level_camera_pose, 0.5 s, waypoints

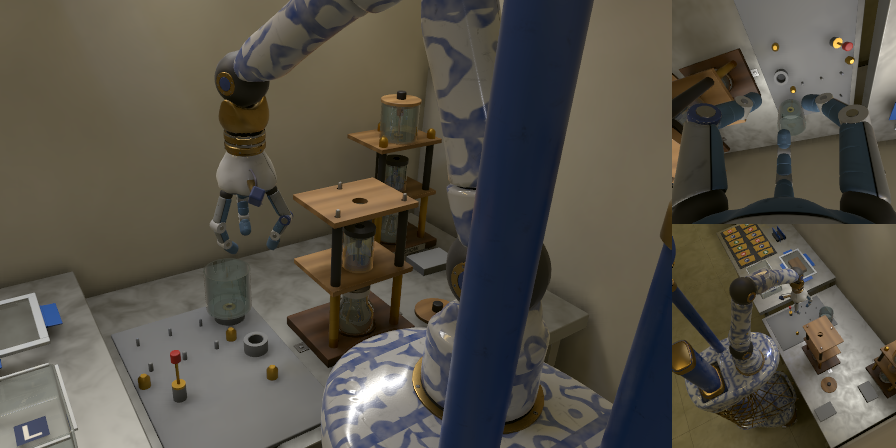R -125 415 802, -1 100 6, -97 -2 22, 52, tips 0 -37 147, 27 16 147, -29 17 147. Base. Camera 676, 1 43 90, 100 -3 0
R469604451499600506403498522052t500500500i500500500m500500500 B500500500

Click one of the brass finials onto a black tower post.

R446623443498600503401498484030t500514499i490495498m513493498
